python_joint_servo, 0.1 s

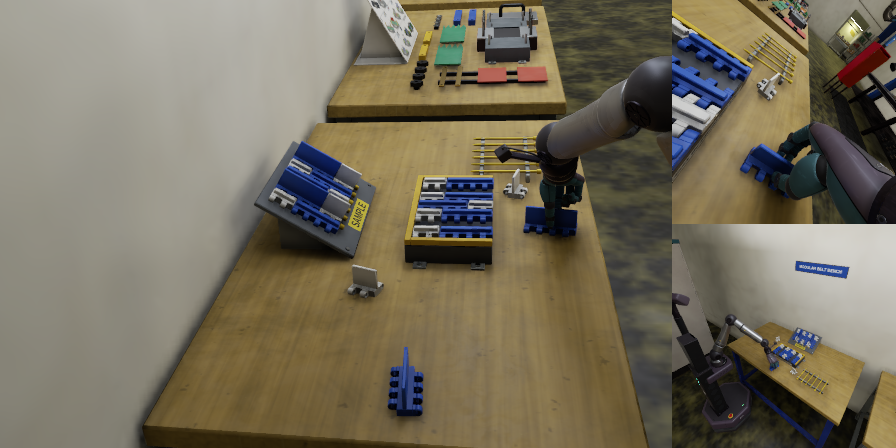R joints 13 35 -46 98 -8 32 59, 360 -440 28, 1 0 -100, -18 -98 0, 16, tips 15 31 125, 24 62 125, 6 63 126, -10 40 67, -21 39 60. Torso joints 531. Base. Camera 471 1023 766, 20 -87 -45, -98 -18 -8
arm.servo_j([0.230, 0.602, -0.795, 1.716, -0.148, 0.555, 1.028])
arm.gripper.move(0.016)
arm.move_thumb(0.015, 0.031, 0.125)
arm.move_index(0.024, 0.062, 0.125)
arm.move_middle(0.006, 0.063, 0.126)
arm.move_ring(-0.010, 0.040, 0.067)
arm.move_little(-0.021, 0.039, 0.060)
torso.move(0.531)
base.move(0.000, 0.000, 0.000)

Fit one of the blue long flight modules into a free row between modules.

arm.gripper.move(0.003)
arm.move_thumb(0.015, 0.038, 0.125)
arm.move_index(0.023, 0.057, 0.125)
arm.move_middle(0.006, 0.057, 0.126)
